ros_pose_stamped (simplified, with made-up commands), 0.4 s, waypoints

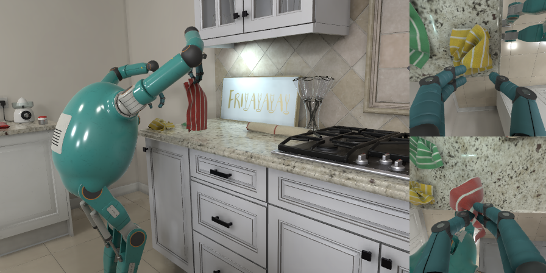R 442 -193 1205, 12 6 -99, 12 -99 -5, 0, tips 0 -12 145, 12 0 146, -12 0 146. L 397 183 1058, 0 -1 -100, -100 8 0, 41, tips 0 30 145, 12 -28 147, -12 -29 146. Base. Camera -571 -1621 1242, 58 79 -19, 80 -60 -3
right_pose: {position: {x: 0.4418, y: -0.1929, z: 1.2050}, orientation: {x: -0.996, y: -0.056, z: -0.061, w: 0.029}}
right_gripper: {position: 0.0000}
right_thumb: {thumb_x: 0.0000, thumb_y: -0.0117, thumb_z: 0.1454}
right_index: {index_x: 0.0115, index_y: -0.0002, index_z: 0.1460}
right_middle: {middle_x: -0.0115, middle_y: -0.0001, middle_z: 0.1458}
left_pose: {position: {x: 0.3967, y: 0.1829, z: 1.0581}, orientation: {x: 0.677, y: -0.736, z: 0.005, w: 0.006}}
left_gripper: {position: 0.0408}
left_thumb: {thumb_x: 0.0000, thumb_y: 0.0295, thumb_z: 0.1454}
left_index: {index_x: 0.0115, index_y: -0.0282, index_z: 0.1465}
left_middle: {middle_x: -0.0115, middle_y: -0.0285, middle_z: 0.1464}
base: {forward: 0.0000, left: 0.0000, turn_left: 0.000}

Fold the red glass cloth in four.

right_pose: {position: {x: 0.4235, y: -0.2423, z: 1.2263}, orientation: {x: -0.996, y: -0.046, z: -0.072, w: 0.033}}
right_thumb: {thumb_x: 0.0000, thumb_y: 0.0154, thumb_z: 0.1300}
right_index: {index_x: 0.0115, index_y: -0.0198, index_z: 0.1345}
right_middle: {middle_x: -0.0115, middle_y: -0.0182, middle_z: 0.1353}
left_pose: {position: {x: 0.3971, y: 0.1827, z: 1.0579}, orientation: {x: 0.676, y: -0.737, z: 0.004, w: 0.006}}
left_gripper: {position: 0.0409}
left_thumb: {thumb_x: 0.0000, thumb_y: 0.0293, thumb_z: 0.1449}
left_index: {index_x: 0.0115, index_y: -0.0283, index_z: 0.1465}
left_middle: {middle_x: -0.0115, middle_y: -0.0286, middle_z: 0.1464}
